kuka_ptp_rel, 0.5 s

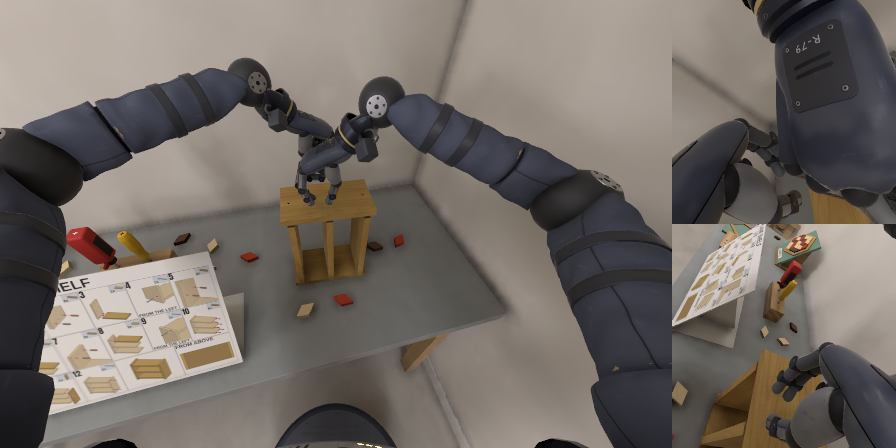R joints 86 23 -73 89 98 -70 -19, 523 34 330, 0 0 -100, 11 99 0, 21, tips 15 29 125, 24 65 125, 7 65 126, -10 40 66, -21 39 59. L joints 99 28 -92 76 111 -56 -24, 626 37 346, 5 -5 -100, -39 92 -7, 21, tips 15 -29 124, 23 -65 125, 7 -65 125, -10 -40 66, -22 -39 60. Torso joints 781. Base. Head 0 47. Camera 130 0 672, 68 0 -73, 0 -100 0

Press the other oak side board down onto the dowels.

R: PTP_REL {A1 -2.28, A2 -1.41, A3 -0.23, A4 -3.43, A5 1.01, A6 -0.68, A7 -7.83}
R: GRIP(20.4)
L: PTP_REL {A1 -2.56, A2 -4.36, A3 -1.37, A4 -3.53, A5 0.61, A6 -0.82, A7 -2.62}
L: GRIP(20.6)
SET_torso({t1 -1.8})
